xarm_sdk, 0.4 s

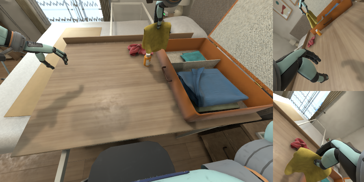R 610 -172 257, 13 -2 -99, 99 -9 14, 6, tips 8 32 103, 18 49 104, 4 53 105. L 554 290 134, 2 -3 -100, -47 88 -4, 44, tips 12 -11 105, 18 -67 106, 4 -68 105. Base. Head -9 46. Camera 169 -11 430, 54 -10 -83, -15 -99 3
right.set_servo_cartesian([610.0, -172.4, 257.3, 172.2, 0.6, 84.5])
right.set_gripper_position(67)
right.move_thumb(8.2, 31.8, 102.6)
right.move_index(17.5, 49.0, 104.0)
right.move_middle(4.3, 52.5, 104.6)
left.set_servo_cartesian([553.7, 289.5, 133.5, -177.8, 0.0, -151.8])
left.set_gripper_position(459)
left.move_thumb(12.2, -11.4, 104.6)
left.move_index(17.6, -67.1, 105.6)
left.move_middle(3.5, -67.9, 105.5)
base.move(0.0, 0.0, 0.0)
head.move(-8.6, 45.7)

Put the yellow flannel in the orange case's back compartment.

right.set_servo_cartesian([621.7, -212.8, 257.8, 171.8, 0.3, 68.0])
right.set_gripper_position(5)
right.move_thumb(13.8, 43.2, 98.7)
right.move_index(17.1, 42.1, 101.4)
right.move_middle(4.1, 47.4, 102.5)
left.set_servo_cartesian([554.2, 289.8, 133.4, -177.8, 0.0, -151.8])
left.move_thumb(12.3, -11.1, 104.6)
left.move_index(17.6, -67.3, 105.7)
left.move_middle(3.6, -68.0, 105.4)
base.move(-0.1, 0.0, 0.0)
